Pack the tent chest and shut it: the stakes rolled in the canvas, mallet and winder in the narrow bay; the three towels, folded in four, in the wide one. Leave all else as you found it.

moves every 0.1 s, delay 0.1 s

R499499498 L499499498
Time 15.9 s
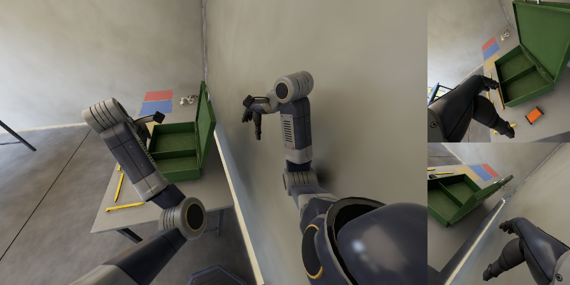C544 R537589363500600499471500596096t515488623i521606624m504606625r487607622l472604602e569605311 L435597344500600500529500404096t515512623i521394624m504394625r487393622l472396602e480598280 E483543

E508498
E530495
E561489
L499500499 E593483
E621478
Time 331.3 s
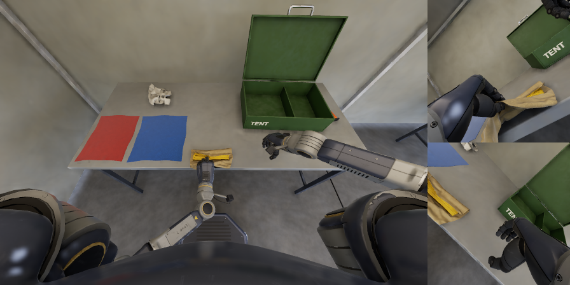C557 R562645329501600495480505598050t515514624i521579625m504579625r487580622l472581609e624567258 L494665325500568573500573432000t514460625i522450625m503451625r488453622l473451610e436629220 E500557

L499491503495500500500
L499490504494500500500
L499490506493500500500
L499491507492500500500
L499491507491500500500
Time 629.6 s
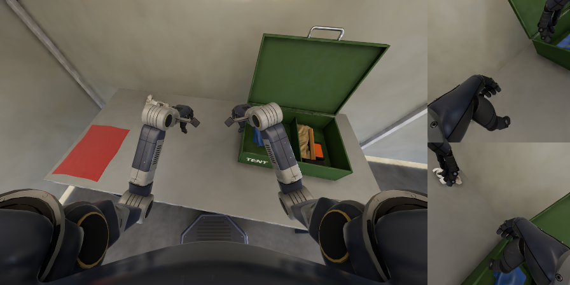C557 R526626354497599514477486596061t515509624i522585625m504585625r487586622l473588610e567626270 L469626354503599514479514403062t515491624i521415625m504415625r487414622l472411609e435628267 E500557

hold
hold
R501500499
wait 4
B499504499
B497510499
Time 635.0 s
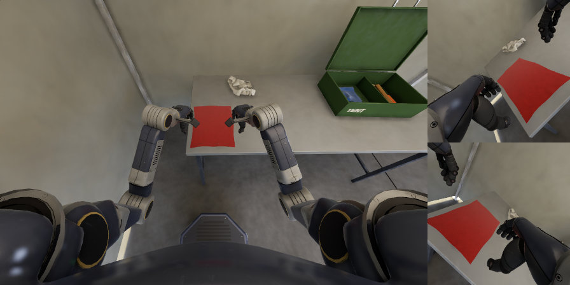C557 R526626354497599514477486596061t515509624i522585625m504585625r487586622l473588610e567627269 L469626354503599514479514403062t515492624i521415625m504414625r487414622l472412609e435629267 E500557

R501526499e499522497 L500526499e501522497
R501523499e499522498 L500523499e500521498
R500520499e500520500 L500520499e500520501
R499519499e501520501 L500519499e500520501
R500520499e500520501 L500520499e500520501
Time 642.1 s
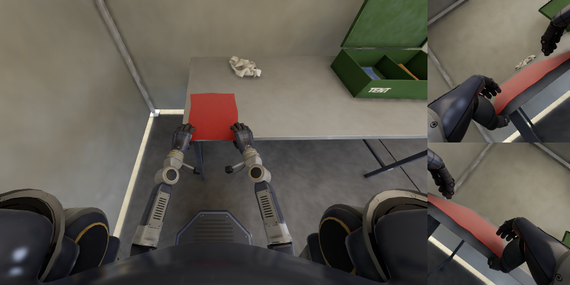C557 R523639348482569571484427567054t515512624i521581625m504581625r487582622l473584609e548629219 L472639347516568571486573433054t515488624i521419625m504418625r488418622l473417609e448629217 E500557

R500491500t500501500i500499500l500499500 L500491499t500499500
R500492499m500499500 L500492499i500501500m500501500
R500492498m499500500r500497500l500497500 L500492499m500501500r500503500l500503500
R500492499t500505500i500497500m500498500r500494500l500494500 L501492499t500494500i500503500m500502500r500506500l500506500
R500492499t500502500i500498500m500498500r500498500l500499500 L500493499t500498500i500502500m500502500r500502500l500501500
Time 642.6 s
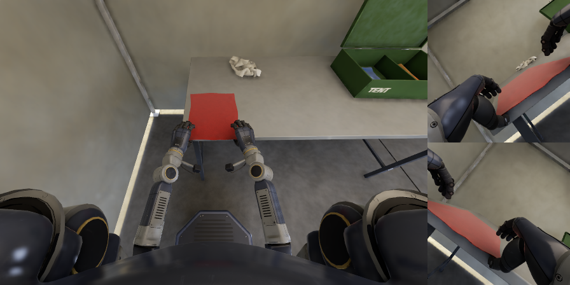C557 R523635348482569571484427567053t515513624i521581625m504581625r487580622l473582609e545629219 L472635347516568571486573433053t515487624i521419625m504419625r488420622l472418609e451628217 E500557

R500493500t500506500i500497500r500496500l500496500 L500494500t500494500i500503500r500504500l500504500
R499495500499500499500t499501500m500498500r500501500l500501500 L500494500499500500500t500499500m500502500r500499500l500499500
R500496501t500505500i500497500r500496500l500496500 L500496500498500501500t500495500i500503500r500504500l500504500
R501498501499500500500t500501500m500497500r500499500l500499500 L500498500t500499500m500503500r500501500l500501500
R500499500499500500500t500503500m500499500r500496500l500496500 L500499501499500500500t500497500m500501500r500504500l500504500
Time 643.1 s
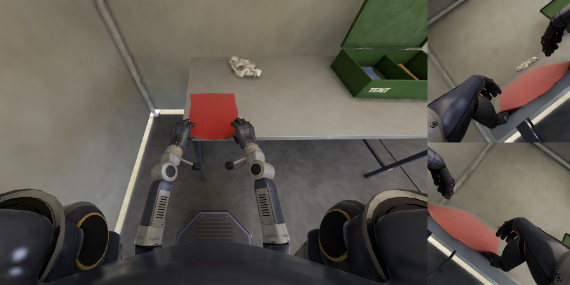C557 R523633349483569570483428567045t515518624i521577625m504578625r487577622l473579609e544629220 L472633347515570570485572432045t515482624i521423625m504422625r488423622l472421609e453629218 E500557

R500500500499500500500t500509499i500496500m500497500r500496500l500497500 L500500501499500500500t500492499i500504500m500503500r500504500l500504500
R500501501498500499500t500501500i500499500m500499500l500497500 L499500501499500500500t500499500i500501500m500501500l500503500
Rt500505500i500496500m500497500r500497500l500497500 L500500501499500500500t500495499i500503500m500503500r500503500l500503500
R501500500499500500500t500497501i500499500m500497500r500501500l500501500 L500501501499500501500t500502500m500503500r500499500l500499500
R500500500t500504500i500498500m500499500r500498500l500498500 L500501500499500501500t500497500i500502500m500501500r500502500l500502500
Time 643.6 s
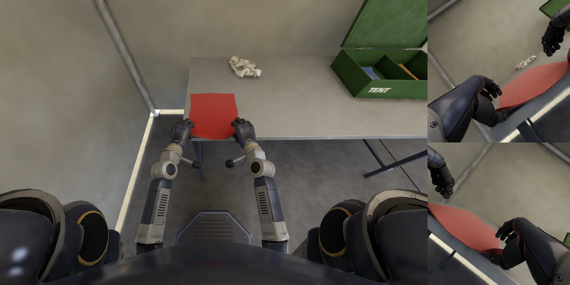C557 R523633349484572568483430569035t515524624i521573625m504575625r487571622l472573609e543629221 L472633348515571569485570430035t515476624i521427625m504425625r488429622l472427609e453629220 E500557

R500500500t500498500m500498500r500502500l500501500 Lt500491498i500505499m500502499r500502500l500502500
Rt500498500m500499500l500501500 Lt500502500i500500501m500501500r500499500l500499500
Lt500505501i500499500
Ri500501500
hold
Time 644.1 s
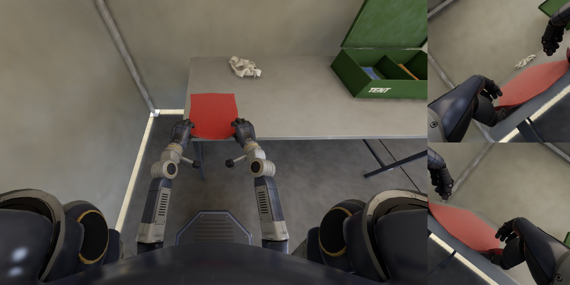C557 R523633350483572568483430570035t515522624i521572625m504572625r487573622l472575609e543629222 L472633348515572568485570430032t515476624i521429626m504427625r488428622l472426609e454629220 E500557

hold
hold
R499500498
hold
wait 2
R500500499499500500500t500502500r500495500l500495500 L500500499499500500500t500496499r500505500l500505500
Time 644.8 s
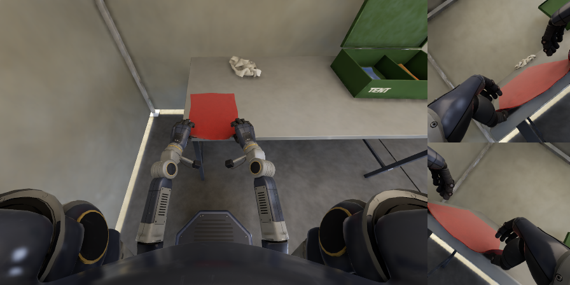C557 R523633349483572568483430570036t515521624i521573625m504572625r487573622l472575609e543629221 L472633348515572568485570430036t515479625i521428625m504427625r488427622l472426609e454629220 E500557

R500500499498500499500t500507499i500497500m500498500 L500501499498500500500t500492499i500503500m500502500e505500501
R500501499498500499500t500501500i500501500m500499500 L499501499498500500500t500498500i500499500m500501500
R501501499498500500500t500505499i500497500m500498500r500497500l500498500e495500502 L500501499498500500500t500495500i500502500m500502500
R501501499497500500500t500501500m500497500l500498500 L500501499498500501500t500500501i500502500m500503500r500501500l500501500
R500501499497500499500t500503500i500496500m500495500r500496500l500496500 L499501499497500501500t500497500i500504500m500505500r500503500l500503500
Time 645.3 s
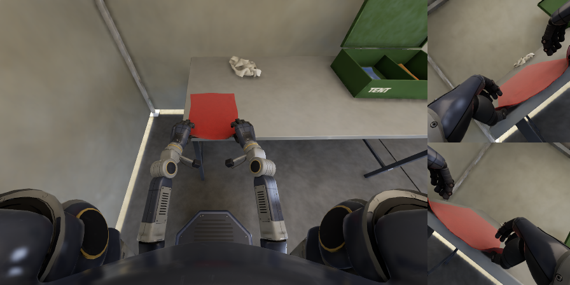C557 R523634349484575564482434573028t515527624i521570625m504570625r487567622l472569609e541629222 L472634348514575565484567427028t515473624i521430625m504430625r488433622l472431609e455629221 E500557

R500501499t500502501i500496500m500495500 L499501499t500497500i500504500m500505500r500503500
R500501499499500499500t500502500i500496500m500495500r500496500l500496500 L500501499498500500500t500495500i500504500m500505500r500505500l500505500
R500501498499500500500t500503500i500496500m500495500 L501501498i500504500m500505500
R501501498499500500500t500504500i500496500m500495500r500496500l500496500 L500500498t500496500i500504500m500505500r500504500l500505500
R501501498i500496500m500495500 L499501498t500497500i500504500m500505500r500503500
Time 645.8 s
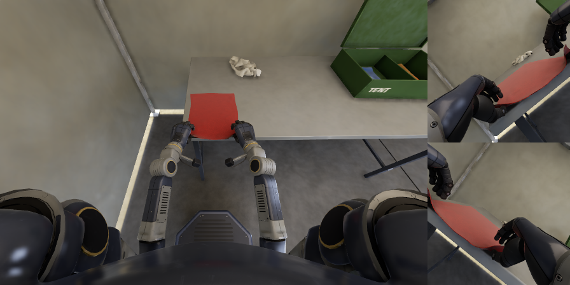C557 R523635349485577562482436574019t515529624i521565625m504563625r487563622l472565609e541629223 L472635348514577563484564425017t515468624i521435625m504437625r488438622l472436609e456629221 E500557

R500501498499500500500t500503500i500496500m500495500r500495500l500496500 L499501498499500501500t500496500i500504500m500505500r500504500l501504500
R500501497t500504500i500496500 L500501497i500504500
R501501497t500504500i500496500m500495500r500494500l500495500 L500501497t500495500i500504500m500505500r500506500l500506500
Rt500504500i500496500m500495500r500494500l500495500 Lt500495500i500504500m500505500r500506500
R500500498t499504500i500496500m500495500r500494500l500495500 L500501498t499495500i500504500m500505500r500506500l500505500
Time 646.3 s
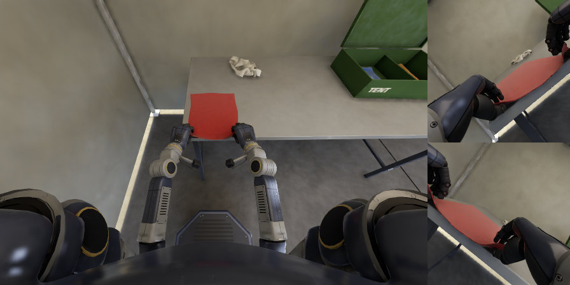C557 R524636348485577561482437575007t516535624i521559625m504556625r487556622l472559609e540629222 L472636347513577562484563424005t516463625i521441625m504444625r488444622l472442609e456629220 E500557

R500501498t499504500i500496500m500495500r500494499l501495500 Lt499495500i500504500m500505500r500506500l500506500
Rt500504500i500495500m500495500r500494499l501495500 L500500498t500495500i500505500m500505500r500506500l500506500
Rt500505500i500495500m500495500l500495500 Lt500493500i500505500m500506500
Rt500505500i500495500m500495500l500496500 Li500507499m500506499
Rt500507499i500494499m500496499 Lt500497498i500508498
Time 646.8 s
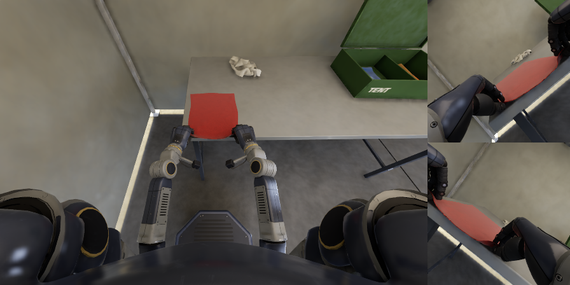C557 R524636347485577561482437575000t515538625i521553626m504550627r487547621l472550609e540629221 L472636346513577562484563424000t515461626i521445627m504449628r488453622l472450609e456629220 E500557

Rt500505499i500494498 Li500508498
Rt501511496i499494498m501495497 Lt501484496i499506498m501506497
Rt501518493i499492496m501493496 Lt501476493i498508496m501507496
Rt502523491i498489496m501492496 L499500499t502471490i498511495m501508495
L499500499m501510495
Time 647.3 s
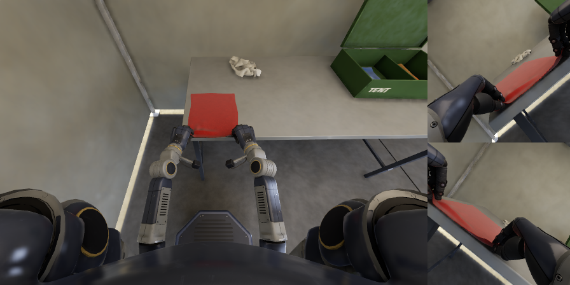C557 R524636347485577561482437575000t516540625i521551626m504549626r487547621l472549609e540629221 L471636346513577562483563424000t515458626i521445626m504448628r488453622l472451609e456629220 E500557

hold
Ri499489495
hold
hold
hold
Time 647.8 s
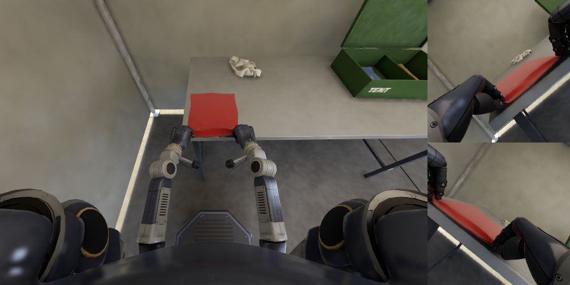C557 R524636347485577561482437575000t515541625i520552626m504549627r487547621l472549609e540629221 L471636346513577562484563424000t515458626i521446626m504448628r488453622l472451609e456629220 E500557

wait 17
R500494499 L500494500
R500488500 L500488502
R500483501 L501484503
R499481502501500500500 L501481503501500500500
R499479502 L501478502
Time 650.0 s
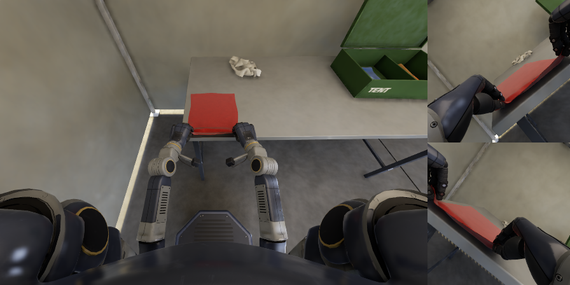C557 R524631348485577562482437575000t515541625i520552626m504549627r487547621l473549609e541630224 L472631348513577562484563424000t515458626i521446626m504448628r488453622l472451609e455630223 E500557

R500478503 L501477502501500499500
R500478504 L501479501
R500479505 L501480500
R499480506501499500500 L501480499500499500500
R499480507 L500479499
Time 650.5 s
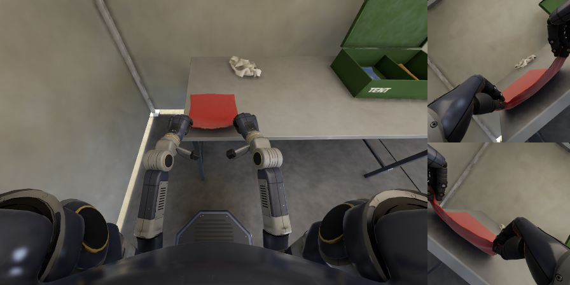C557 R523621350485577562482436575000t515541625i520552626m504549627r487547621l473549609e546632230 L472621349514577563484564425000t515458626i521446626m504448628r488453622l472451609e453631227 E500557

R499479508500499500500 L500479499500498500500
R500479509500498500500 L501479499500498500500
R500479509500498500500 L501479499501498500500
R499480509500498500500 L501480499501497500500
R499480507500498500500 L501480498500497500500
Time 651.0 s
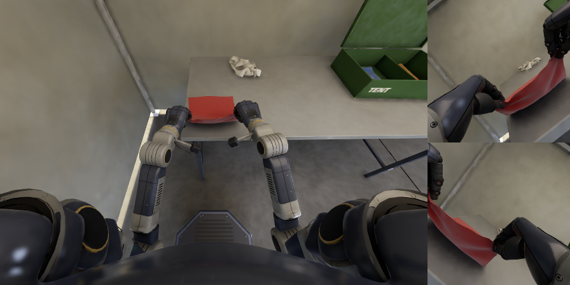C557 R523609356483577562479436574000t515541625i520552626m504549627r487547621l473549609e562632248 L472609349511576564487565425000t515458626i521445626m504448628r488453622l472451609e446633237 E500557

R500481506500497500500 L501481498500498500500
R499481505500497500500e520492524 L501481497500497500500
R498481504500497500500e519491523 L502481494500496500500
R498481503500496500500e517490523 L502480491500496500500
R497480503501495500500 L503480488500495501500
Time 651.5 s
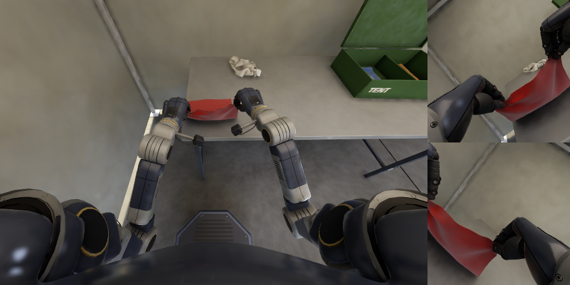C557 R522599359480577561476436573000t516541625i520552626m504549627r487547621l473549609e572628262 L473599347507576564492565424000t515458626i521445626m504448628r488453622l472451609e440632247 E500557

R496480503501495500500 L504480486500495501500e488496528
R496481503500495500500 L504481485500495500500e490494529
R497482502500495500500 L503482485500494500500e495493529
R496482502500495500500 L503483484500494500500
R496484501500495500500 L503484484500495500500
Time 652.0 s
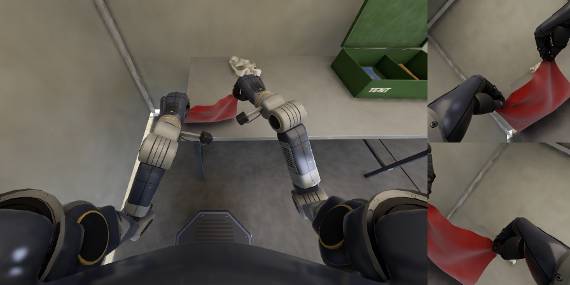C557 R520588361474577559469436570000t516541625i520552626m504549627r487547621l473549609e578621273 L475588339500576565500565424000t515458626i521445626m504448628r488453622l472451609e436629262 E500557

R496486501500495500500 L503486485499496500500
R497489501500496500500 L503489487499496500500
R498492500500497500500 L502492490500496500500
R499495499 L501496494
hold
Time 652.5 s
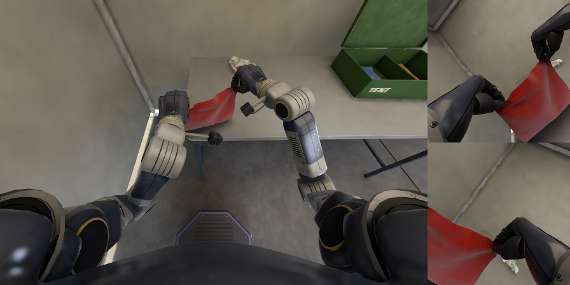C557 R518583362470577556463436568000t516541625i520552626m504549627r487547621l473549609e581617278 L476583333496576564506564424000t515457626i521445626m504448628r488453622l472451609e438626272 E500557

hold
hold
hold
R500499499 L500499499
R500495499e501495499 L500495499e499495501
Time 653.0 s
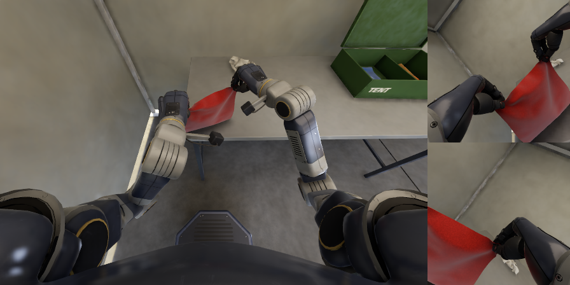C557 R518582362470577556464436568000t516541625i520552626m504549627r487547621l473549609e581617278 L476582333495577564506564424000t515457626i521445626m504448628r488453622l472451609e438626272 E500557

R500488499e501489499 L500488499e499488500
R500482499e500482499 L500481499e499482499
R499476498e501478501 L500476498e500477503
R499472499e502475505 L499472498e501474509
R500474499e501477504 L499475499e501476506
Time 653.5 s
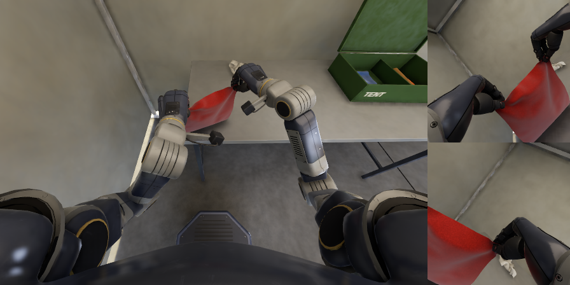C557 R518581362470577557464436568000t516541625i520552626m504549627r487547621l473549609e582616279 L476581333495576564506564424000t515457626i521445626m504448628r488453622l472451609e438625275 E500557

R500479499e500480500 L500479499e500479501
R499479499e500479500 L500479499e500479501
R499479499e500479500 L500478499e500479500
R500479499e500479499 L500479499e500480499
R500479499e500480499 L500480499e499480498
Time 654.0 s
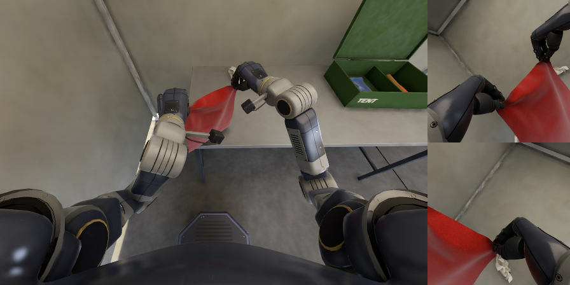C557 R518581362470577556464436568000t516541625i520552626m504549627r487547621l473549609e582616279 L476581333496577564506564424000t515457626i521445626m504448628r488453622l472451609e438624275 E500557

R500479499e500480500 L500479499e499480499
R499480498e500480499 L499480499e499480498
R499484498e499483496 L500484499e498484491
R500490499e499489495 L500491498e499490490
hold
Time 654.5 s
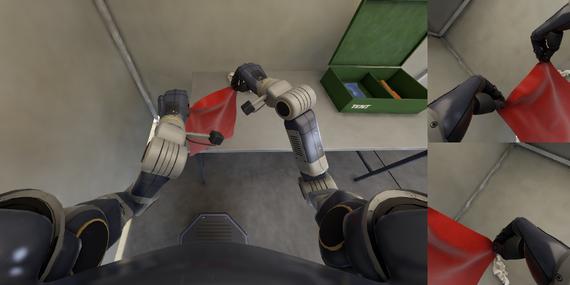C557 R518582362470577556464436568000t516541625i520552626m504549627r487547621l473549609e582617278 L476582333495577564506564424000t515457626i521445626m504448628r488453622l472451609e438626274 E500557

R500499499
hold
hold
hold
hold
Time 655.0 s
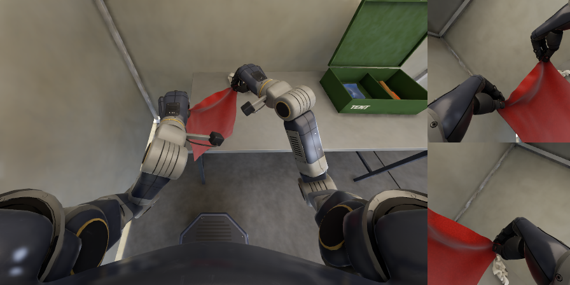C557 R518582362470577556464436568000t516541625i520552626m504549627r487547621l473549609e581617278 L476583333495577564506564424000t515457626i521445626m504448628r488453622l472451609e438626272 E500557

hold
hold
hold
hold
hold
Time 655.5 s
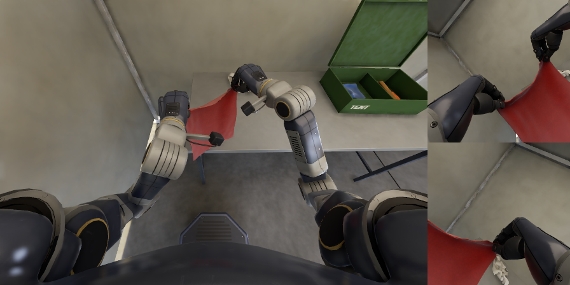C557 R518582362470577556464436568000t516541625i520552626m504549627r487547621l473549609e581617278 L476583333496577564506564424000t515457626i521445626m504448628r488453622l472451609e438626272 E500557

hold
hold
hold
hold
hold
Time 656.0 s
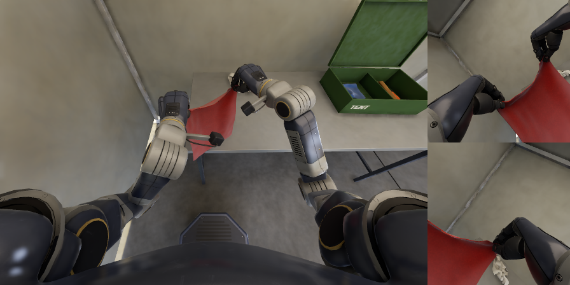C557 R518582362470577556464436568000t516541625i520552626m504549627r487547621l473549609e581617278 L476583333495577564506564424000t515457626i521445626m504448628r488453622l472451609e438626272 E500557

hold
hold
hold
hold
B500499501
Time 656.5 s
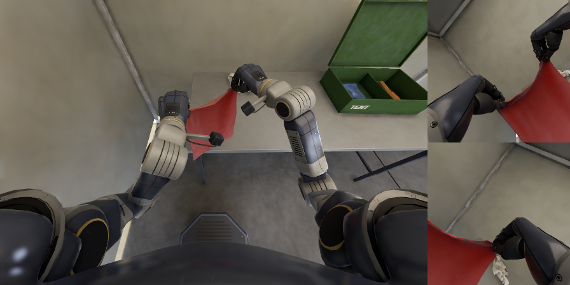C557 R518582362470577556464436568000t516541625i520552626m504549627r487547621l473549609e581617278 L476583333495577564506564424000t515457626i521445626m504448628r488453622l472451609e438626272 E500557

B499495503
B498490506
B498485509
B497480511
B496476513
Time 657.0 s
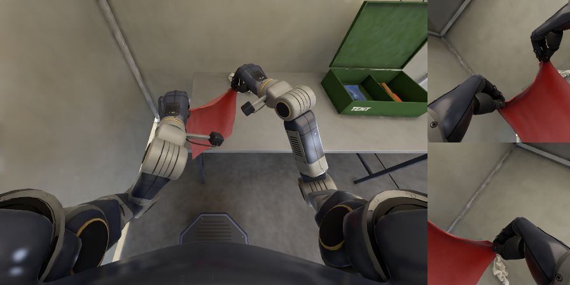C557 R518582362470577556464436568000t516541625i520552626m504549627r487547621l473549609e582617278 L476583333496577564506564424000t515457626i521445626m504448628r488453622l472451609e438626272 E500557

B496472516
B496467519
B495463521
B495459523
B494456525
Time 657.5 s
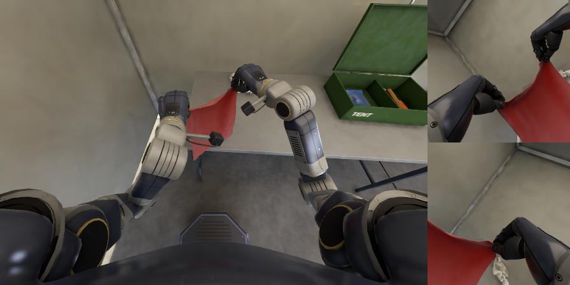C557 R518582362470577556464436568000t516541625i520552626m504549627r487547621l473549609e582617278 L476583333496577564506564424000t515457626i521445626m504448628r488453622l472451609e438626272 E500557

L501499499 B494452527
B494449529
B493445531
B493442532
B493440534
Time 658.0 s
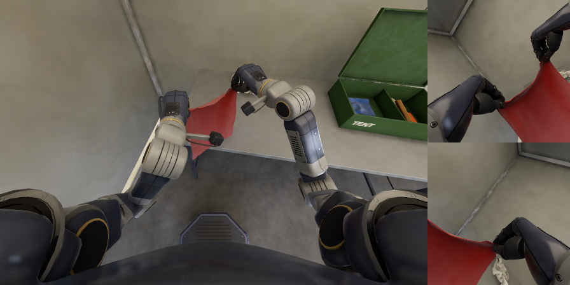C557 R518582362470577556464436568000t516541625i520552626m504549627r487547621l473549609e582617278 L476583333496577564506564424000t515457626i521445626m504448628r488453622l472451609e438626273 E500557

B493437536
B492435537
B492433538
B492432539
B492430539
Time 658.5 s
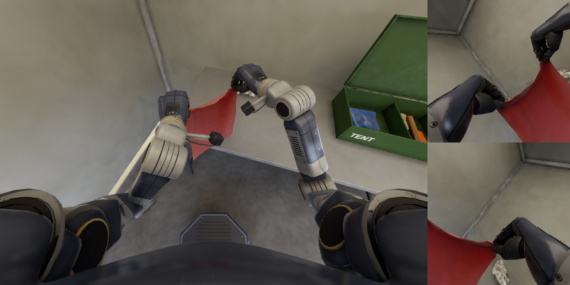C557 R518582362470577556464436568000t516541625i520552626m504549627r487547621l473549609e582617278 L476582333496577564506564424000t515457626i521445626m504448628r488453622l472451609e438626273 E500557

B492429540
B492428540
B492428541
B491428541
B491428541
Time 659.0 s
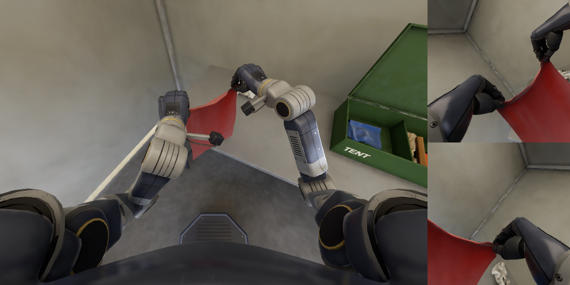C557 R518582362470577556464436568000t516541625i520552626m504549627r487547621l473549609e581617278 L476583333495577564506564424000t515457626i521445626m504448628r488453622l472451609e438626273 E500557

B492429540
B492430540
B492431539
B492432539
B492433538
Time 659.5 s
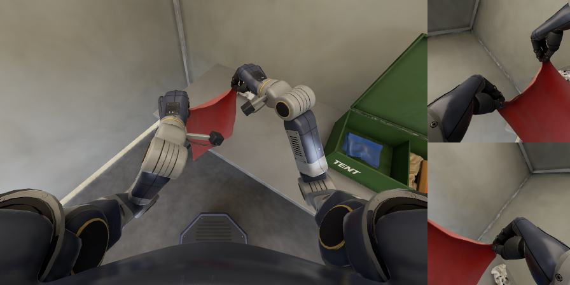C557 R518582362470577556464436568000t516541625i520552626m504549627r487547621l473549609e578617278 L476582333495577564506564424000t515457626i521445626m504448628r488453622l472451609e435626274 E500557

B492435536
B493438535
B493440534
B493443532
B493446531
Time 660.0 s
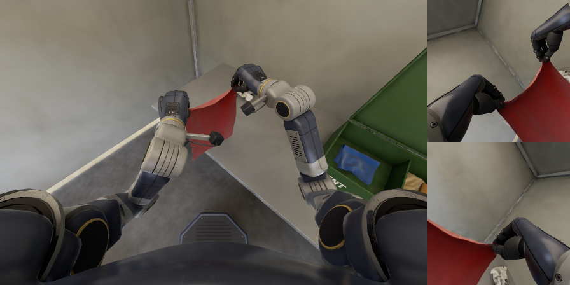C557 R518582362470577556464436568000t516541625i520552626m504549627r487547621l473549609e581617278 L476582333495577564506564424000t515457626i521445626m504448628r488453622l472451609e437626273 E500557

B494450529
B494453527
B494456524
B495460522
B496464520
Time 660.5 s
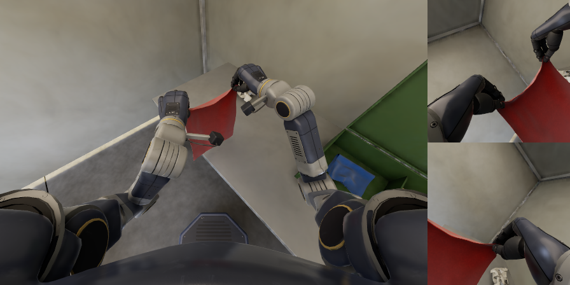C557 R518582362470577556464436568000t516541625i520552626m504549627r487547621l473549609e579617278 L476582333495577564506564424000t515457626i521445626m504448628r488453622l472451609e436626273 E500557

B496468518
B496473516
B497477514
B497482511
B498486508
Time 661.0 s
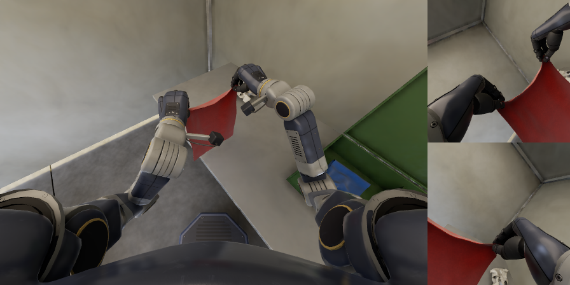C557 R518582362470577556464436568000t516541625i520552626m504549627r487547621l473549609e580617278 L476582333495577564506564424000t515457626i521445626m504448628r488453622l472451609e437626273 E500557

B498491505
B499495502
hold
hold
hold
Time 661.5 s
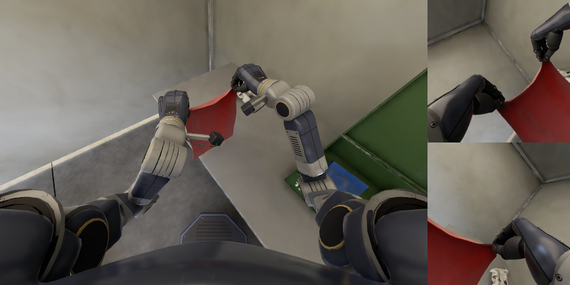C557 R518582362470577556464436568000t516541625i520552626m504549627r487547621l473549609e581617278 L476582333495577564506564424000t515457626i521445626m504448628r488453622l472451609e438626273 E500557

hold
hold
hold
hold
hold
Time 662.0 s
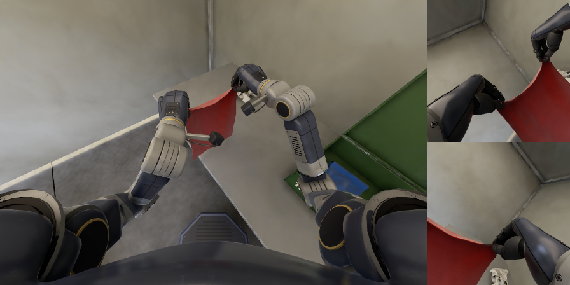C557 R518582362470577556464436568000t516541625i520552626m504549627r487547621l473549609e581617278 L476582333495577564506564424000t515457626i521445626m504448628r488453622l472451609e438626273 E500557

hold
hold
hold
hold
hold
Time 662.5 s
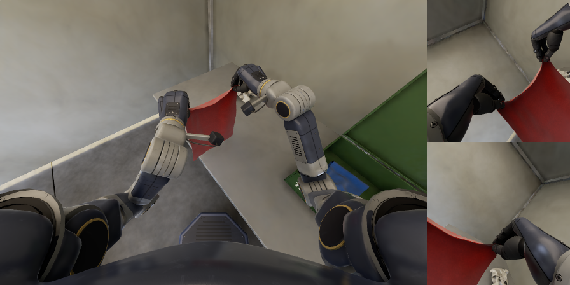C557 R518582362470577556464436568000t516541625i520552626m504549627r487547621l473549609e581617278 L476582333495577564506564424000t515457626i521445626m504448628r488453622l472451609e438626273 E500557

hold
hold
hold
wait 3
R498503504 L499503503
R497507509500499500500 L497508508499499500500
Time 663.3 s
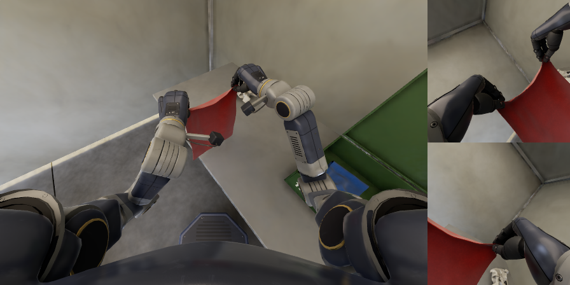C557 R518582362470577556464436568000t516541625i520552626m504549627r487547621l473549609e581617278 L476583333496576564506564424000t515457626i521445626m504448628r488453622l472451609e438626272 E500557

R496511512499499499500 L496511511
R495513515499499499500 L496512513499499500500
R494515517 L495514515499499500500
R494515517499499500500 L494515516499499500500
R493516516 L493516515
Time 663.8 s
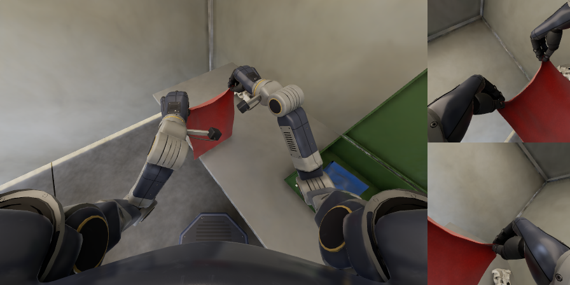C557 R516590370470578555462438568000t516541625i520552626m504549627r487547621l473549609e580616280 L474590341494578562507562422000t515457626i521445626m504448628r488453622l472451609e436628265 E500557

R491515515500499500500 L492516514499499500500
R490515514500499499500 L491515513
R490515514 L490514513
R489516514499500500500 L489516513
R488516514 L489516514500500499500
